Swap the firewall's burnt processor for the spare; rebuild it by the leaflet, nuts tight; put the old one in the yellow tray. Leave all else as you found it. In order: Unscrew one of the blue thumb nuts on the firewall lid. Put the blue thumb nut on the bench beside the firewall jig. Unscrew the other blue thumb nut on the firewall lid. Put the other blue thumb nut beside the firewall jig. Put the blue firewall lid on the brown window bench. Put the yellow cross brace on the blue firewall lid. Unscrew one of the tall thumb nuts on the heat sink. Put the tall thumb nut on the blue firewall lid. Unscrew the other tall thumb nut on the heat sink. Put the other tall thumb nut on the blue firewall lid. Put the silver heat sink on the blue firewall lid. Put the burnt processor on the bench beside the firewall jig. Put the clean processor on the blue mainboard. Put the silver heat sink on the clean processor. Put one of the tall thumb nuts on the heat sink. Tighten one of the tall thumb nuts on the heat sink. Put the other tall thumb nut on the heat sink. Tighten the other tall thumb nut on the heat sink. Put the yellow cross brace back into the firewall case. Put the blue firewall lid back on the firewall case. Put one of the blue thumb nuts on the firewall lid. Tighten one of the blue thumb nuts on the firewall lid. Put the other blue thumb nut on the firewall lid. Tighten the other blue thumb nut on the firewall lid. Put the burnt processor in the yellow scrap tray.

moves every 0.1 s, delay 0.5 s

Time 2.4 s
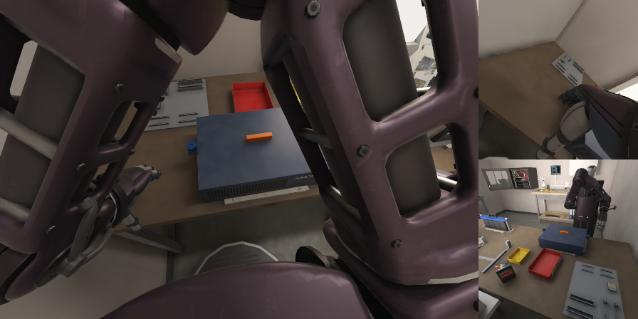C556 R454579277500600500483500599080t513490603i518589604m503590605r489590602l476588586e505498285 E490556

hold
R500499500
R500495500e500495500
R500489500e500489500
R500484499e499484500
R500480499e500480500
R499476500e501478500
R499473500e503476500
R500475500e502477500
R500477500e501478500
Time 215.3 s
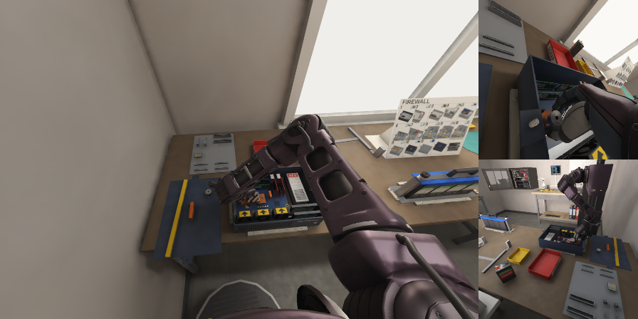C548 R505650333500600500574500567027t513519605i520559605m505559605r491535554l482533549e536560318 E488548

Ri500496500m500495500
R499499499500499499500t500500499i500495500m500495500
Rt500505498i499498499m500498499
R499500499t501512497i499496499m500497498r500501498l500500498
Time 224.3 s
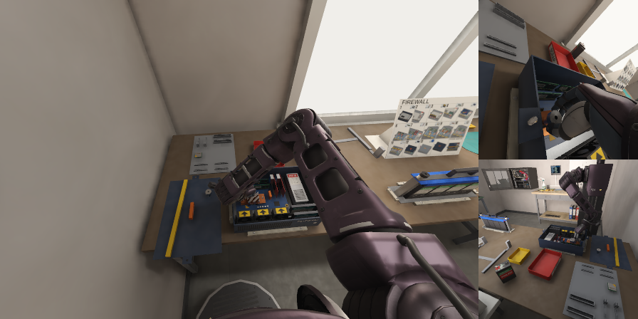C548 R505651333500600500546500589018t513524605i520555605m505554605r492534552l482533547e540558319 E488548

R499500499501451500500e544510481
R499499499501451500500i499492498r500501498l500501499e530502486
R499499500500465501500
R499499500500484501500
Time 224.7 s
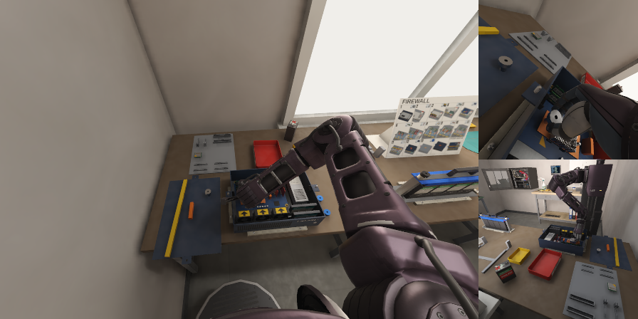C548 R505650333500600499478501597018t513524605i520555605m505554605r492534550l482533545e562563315 E488548

hold
hold
Rt499510497i500495498m500496498r500501499l500501500
R498499499500504500500t500502500i500499500m500499500r500501500l500501500
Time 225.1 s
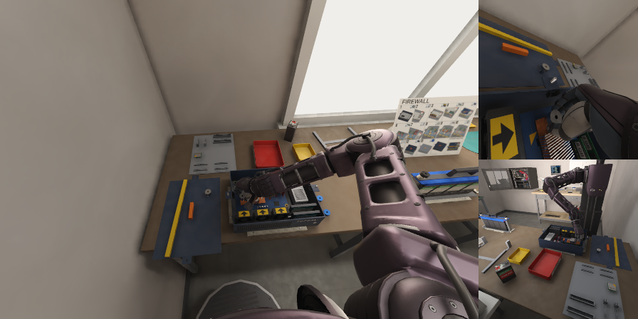C548 R505651333500600500424500565018t513524604i520555605m505554605r492535548l482534543e574565309 E488548

R498500499500520500500t500499500i500502500m500502500r500499500l500499500
R499500499500538500500t500497500i500504500m500504500r500499500l500499500
R500500499500548499500t501497500i500505500m500504500e491528498
R499499499500549499500m500503500
R498500499500547500500t500499500i500501500m500502500r500500502l501499503e475521505
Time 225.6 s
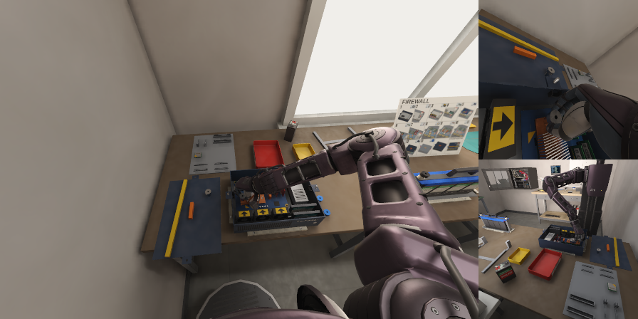C548 R505651333500600500422500563018t513523604i520555605m505554605r492535547l482535543e575565309 E488548

R498501498500544500500r500499505e463502514
R498501497500544500500r500500504e440468527
R500499499500547499500r500500502l500500504e427452527
R502497502501550498500r500500502l500500503e431459516
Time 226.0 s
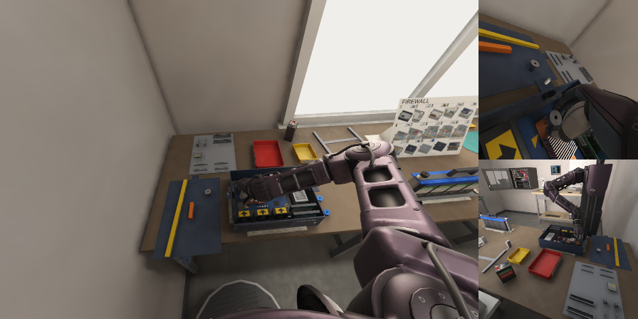C548 R505651333500600500465500594026t513519605i520559605m505558605r492534548l481534543e571575309 E488548

R501497501501550498500e446475506
R501498500501536498500r500500502l500500501e467488501
R500499499500517499500r500500502
R500499499l500500501
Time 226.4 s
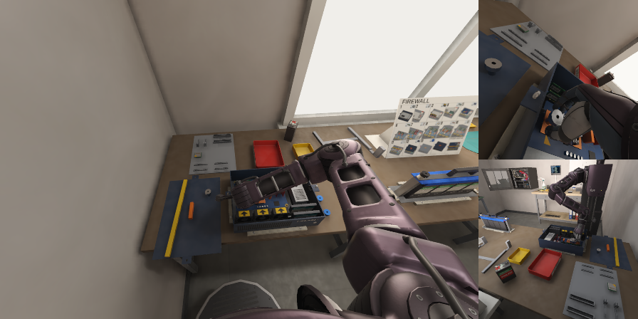C548 R504651332498600499529501596028t513519605i520560605m505560605r492534552l482533546e550567317 E488548

hold
Rt500503500i500498500m501498500
Rt500506500i500495500m501495500
Ri500495500m500495500
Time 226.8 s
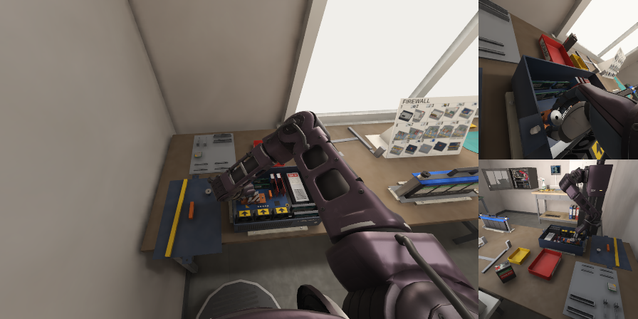C548 R505650333500600500577500564028t513519605i520560605m505560605r492534554l482533549e536561318 E488548

R500500499500499500500t500501500i500495500m500495500
Rm500499500
Rt500507498m500498499
R499500499500499500500t501514496i499496498m500496498r500500498l501500498
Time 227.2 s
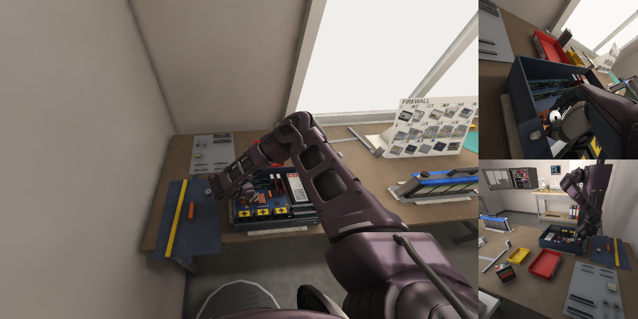C548 R505650333500600500578500563025t513521605i520559605m505559605r492534555l482533550e535561318 E488548

R499500499500485500500t501519494i499494497m499494497
R500500499500467500500t501517495i499494498r500500497e507489501
R500499499500455500500m500493497l501500498e519489501
R500499499500452500500r500500498e539501499
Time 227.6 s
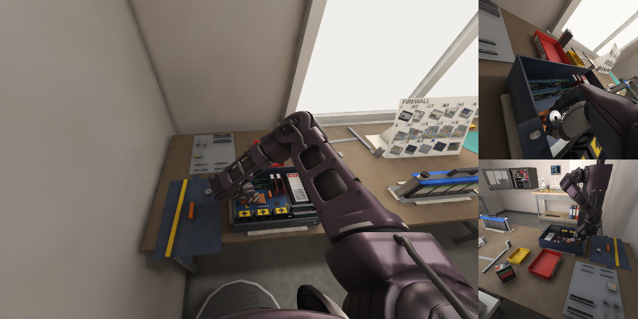C548 R505650333500600500577500563021t513521605i520554606m506555606r492534555l482533550e535561318 E488548

R500499499500451500500t500515496i499493498r500500498l500500498e555512495
R500499499500451500500e561518489
R500499499500451501500r500500498l500500498e560516484
R499500499501451501500e554514481
